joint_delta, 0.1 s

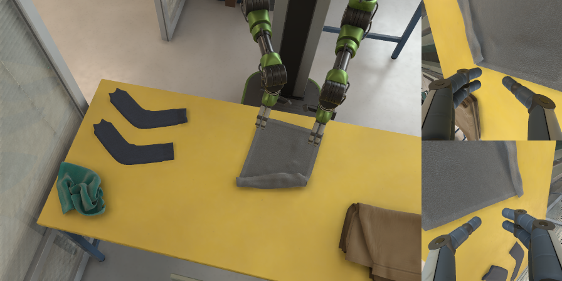R joints -22 9 83 2 -96 33, 559 -69 924, 57 -11 -81, 80 -15 58, 33, tips 0 -26 145, 12 25 146, -12 24 147. L joints -9 9 82 0 -96 -2, 589 142 923, 57 -11 -81, -80 15 -58, 33, tips 0 26 145, 12 -24 146, -12 -25 146. Torso joints 797. Base. Camera 1405 -36 2328, -45 -14 -88, -23 97 -3

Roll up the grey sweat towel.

R497496503506499507501t500499500i500500500m500500500 L500497504501492500501t500500500i500500500m500499500 B500500500
